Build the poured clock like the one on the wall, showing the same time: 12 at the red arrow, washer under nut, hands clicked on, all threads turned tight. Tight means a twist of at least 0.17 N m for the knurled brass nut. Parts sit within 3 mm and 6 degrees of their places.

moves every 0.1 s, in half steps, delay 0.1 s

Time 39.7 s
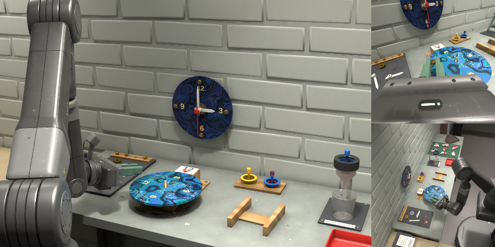C519 R463640566576524561563500422011e428536528

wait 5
R502512498
R503524497
R502524498
R500516498
R500512498
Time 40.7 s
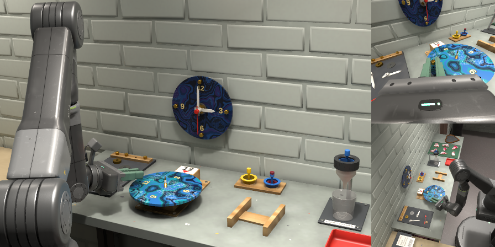C519 R463644566576524561562500422011e429540531

R502508498
R502506498
hold
hold
hold
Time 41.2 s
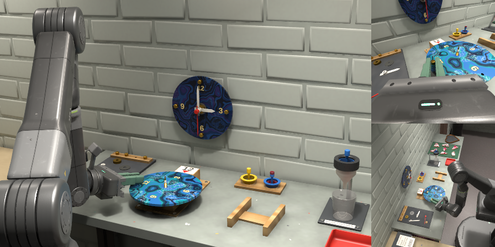C519 R463647566576524561562500422011e429542533

R500498498500498500508
hold
hold
hold
hold
hold
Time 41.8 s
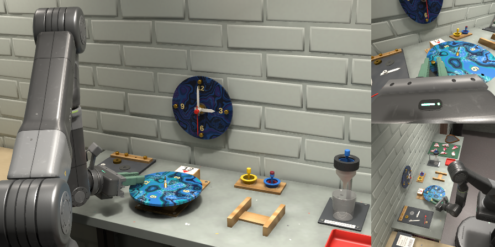C519 R463647566575525561563500422019e429542533

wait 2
R499486496500500500505
R500472502
R499466525502502502500
R499468553503502503500
R498480578498500509500
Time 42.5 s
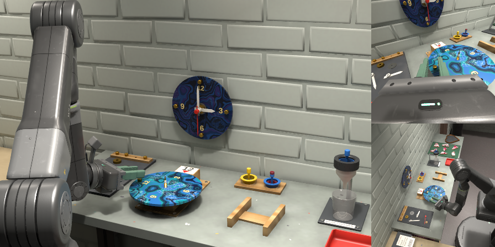C519 R463642568575524561563501422024e429537529

R497492593490498512500
R497496599485494514500
R497498601483490516500
R497500601481488518500
R497502599483484518500
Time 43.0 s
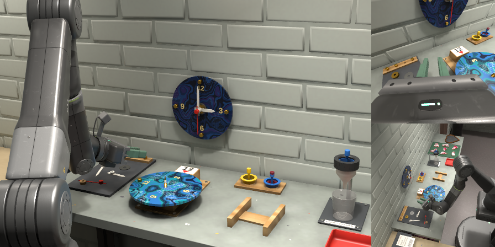C519 R462640594570538560565500424024e429533525

R496510597485482517500
R499522588489482515500
R499530562492486510500
R500532531493492506500
R500520510
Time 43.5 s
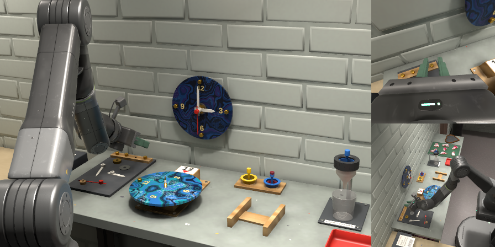C519 R461644619555555563575501434024e433538529

R500508500498498500500
hold
hold
hold
R504510501
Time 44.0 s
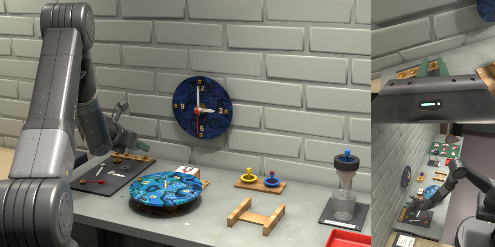C519 R461647620553557563576500435024e434540531

R507520505
R505524505
R503522503
R502516500
R502514498
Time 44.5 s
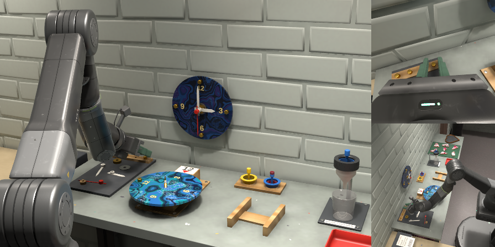C519 R462653622553557562576500435024e435544534

hold
hold
hold
hold
R502498498500502500485
hold
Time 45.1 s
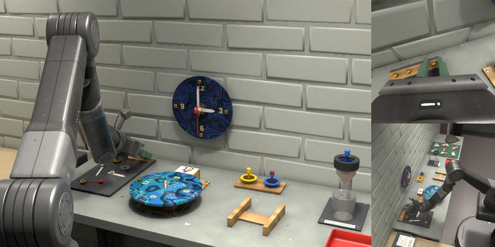C519 R462654622553557562576500435024e435545535

hold
hold
R500498498500498500497
hold
R502498498500500500497
